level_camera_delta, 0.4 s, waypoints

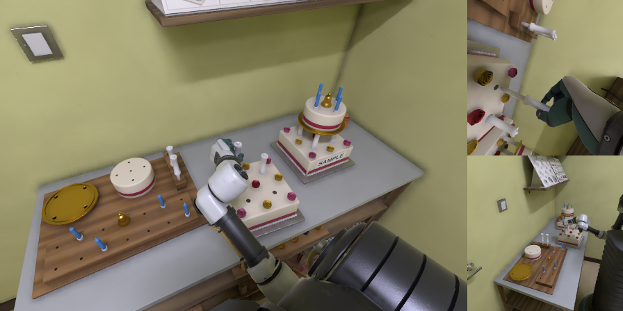R 7 493 519, 53 42 73, -82 6 57, 6, tips 17 30 125, 16 58 126, 6 45 63, -10 43 56, -22 42 50. Base. Head -41 44. Camera 717, 0 70 72, 100 0 0

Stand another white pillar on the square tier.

R502504499497500500494t501512497i502488496m500500500r500499500l500500500 E500500
